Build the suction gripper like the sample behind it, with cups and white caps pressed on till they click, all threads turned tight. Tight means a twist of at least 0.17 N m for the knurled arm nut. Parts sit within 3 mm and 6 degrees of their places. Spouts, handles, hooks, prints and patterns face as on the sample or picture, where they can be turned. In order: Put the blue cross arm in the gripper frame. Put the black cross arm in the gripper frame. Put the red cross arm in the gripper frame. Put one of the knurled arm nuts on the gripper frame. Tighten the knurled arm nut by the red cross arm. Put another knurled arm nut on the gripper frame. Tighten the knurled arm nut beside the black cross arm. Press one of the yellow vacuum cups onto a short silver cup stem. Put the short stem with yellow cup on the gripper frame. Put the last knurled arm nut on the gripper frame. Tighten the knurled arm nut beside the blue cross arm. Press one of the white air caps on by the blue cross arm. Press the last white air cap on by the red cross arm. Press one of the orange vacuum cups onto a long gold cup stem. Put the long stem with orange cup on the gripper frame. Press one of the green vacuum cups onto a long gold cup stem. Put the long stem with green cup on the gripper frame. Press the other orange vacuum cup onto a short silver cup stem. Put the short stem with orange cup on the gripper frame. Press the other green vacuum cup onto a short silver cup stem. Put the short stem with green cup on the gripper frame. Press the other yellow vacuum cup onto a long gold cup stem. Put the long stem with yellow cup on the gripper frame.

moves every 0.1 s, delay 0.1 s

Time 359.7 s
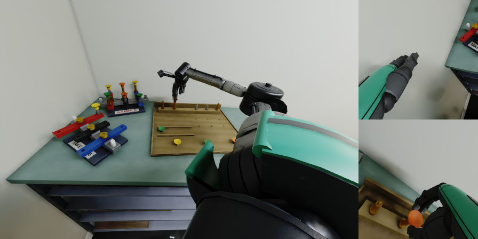C536 R505587418500600503494497600027t515525625i524567625m506568625r490540560l479540554e570541334 L417533247499600499582500443029t555396574i527357597m504346602r482355597l461379588e405520162 E445531

R493476494r500501498l500501498
R477477481
R463483470 Ll500501501
R457487465r500501498l500501499e484487506 Ll499498497
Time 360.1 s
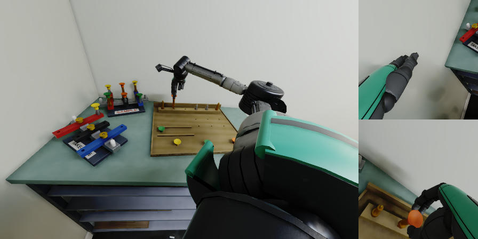C536 R498579413499600503494497600027t515525625i524567625m507568625r490541558l478541552e568539335 L416533248499600499582501443029t555396574i527357597m504346602r482355597l461379588e405520162 E445531

R456490465499500499500e481485506
R456491465e478482506
R456493464r499502499
R455491465
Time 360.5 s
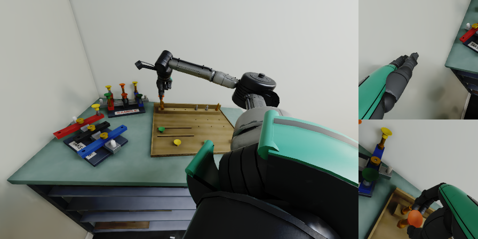C536 R480575398500600503494498600027t515525625i524567625m507568625r490542556l478541551e559533338 L416534248499600499582500443029t555396574i527357597m504346602r482355597l460380588e405520162 E445531

R456493465499500500500 Ll500498497
R456493464e467482504
R456493464e464481502
R456492465499500500500e463482500
